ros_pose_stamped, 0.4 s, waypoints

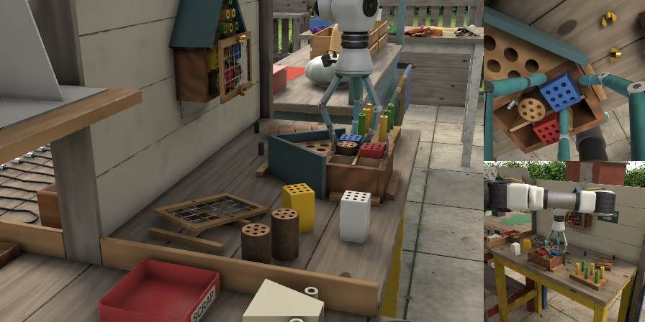R 381 -341 935, 2 6 -100, -100 -6 -2, 58, tips 0 -37 199, 27 16 199, -33 19 199. Base. Camera 738 821 1310, -9 -94 -34, -99 10 -2
pose: {position: {x: 0.3810, y: -0.3410, z: 0.9348}, orientation: {x: -0.728, y: 0.685, z: 0.015, w: 0.027}}
gripper: {position: 0.0580}
thumb: {thumb_x: 0.0000, thumb_y: -0.0367, thumb_z: 0.1990}
index: {index_x: 0.0272, index_y: 0.0157, index_z: 0.1986}
middle: {middle_x: -0.0330, middle_y: 0.0189, middle_z: 0.1989}
base: {forward: 0.0000, left: 0.0000, turn_left: 0.000}

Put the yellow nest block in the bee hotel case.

pose: {position: {x: 0.3817, y: -0.3414, z: 0.9555}, orientation: {x: -0.728, y: 0.685, z: 0.015, w: 0.027}}
gripper: {position: 0.0607}
thumb: {thumb_x: 0.0000, thumb_y: -0.0358, thumb_z: 0.1997}
index: {index_x: 0.0321, index_y: 0.0191, index_z: 0.1994}
middle: {middle_x: -0.0319, middle_y: 0.0185, middle_z: 0.1999}
base: {forward: 0.0000, left: -0.0002, turn_left: 0.000}
